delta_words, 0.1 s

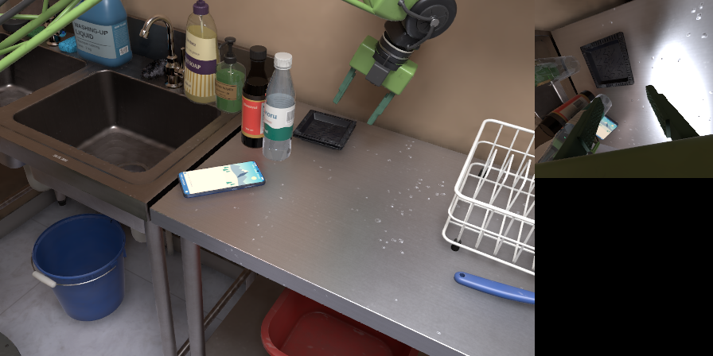R 201 498 866, -31 94 15, 86 34 -39, 70. Base. Camera 1408, 3 62 78, 100 -5 0

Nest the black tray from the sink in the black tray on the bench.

done
